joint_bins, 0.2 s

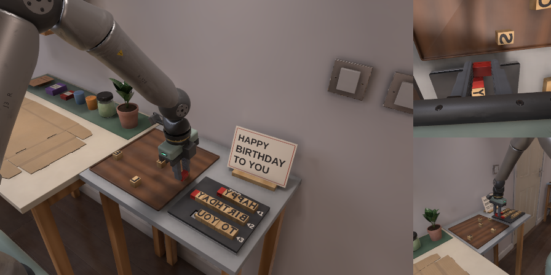R joints -9 32 -17 111 18 34 71, 537 -37 71, 9 0 -100, 100 0 9, 25. Torso joints 496. Base. Camera 15 -483 645, 68 48 -56, 58 -81 2

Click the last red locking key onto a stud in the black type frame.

146 119 130 146 132 117 107 0 128 128 128 128
